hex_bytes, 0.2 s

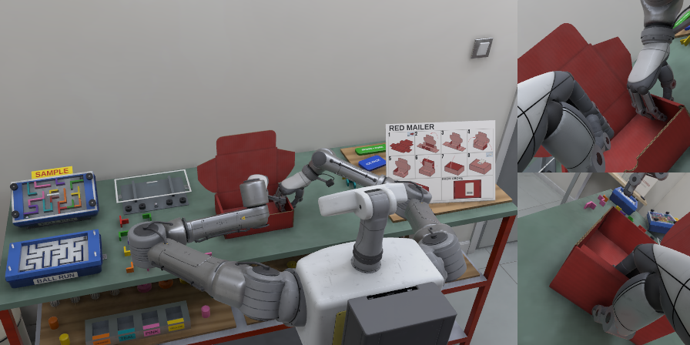R 119 1247 1561, -15 99 -3, -94 -15 -29, 3, tips 18 44 131, 25 63 135, 6 64 134, -11 64 131. L 23 1128 1461, 1 94 33, -5 33 -94, 0, tips 22 -50 91, 19 -54 135, 6 -48 82, -11 -43 73. Base. Camera 1274, 1 57 82, 100 -1 0

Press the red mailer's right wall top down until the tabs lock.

800800800800800800FF68008008008008008008008008008008008008597EA826800800800FFF7FF8088037FA80C7F380180F7EE800800800800800800
